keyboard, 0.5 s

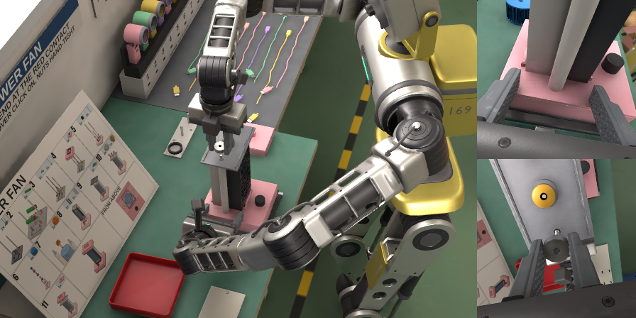R -84 1189 1110, 0 100 -1, 93 0 -36, 25. L -89 1399 1093, 29 41 86, 95 0 -32, 73. Base. Camera 1459, -3 74 67, 100 4 0

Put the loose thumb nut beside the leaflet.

R> a12 r5 w13 e20 x25
